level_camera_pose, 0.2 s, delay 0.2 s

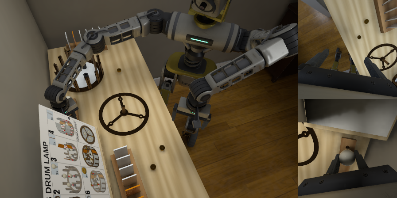R -345 874 487, 0 100 0, -74 0 -67, 43. L 185 723 408, 0 100 0, -95 0 31, 110. Base. Camera 969, 3 81 58, 100 -4 0
R414718372500600500426500433043 L546681352500600500405500531110 B500500500

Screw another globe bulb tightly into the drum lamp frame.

R414705387501600499461500408033
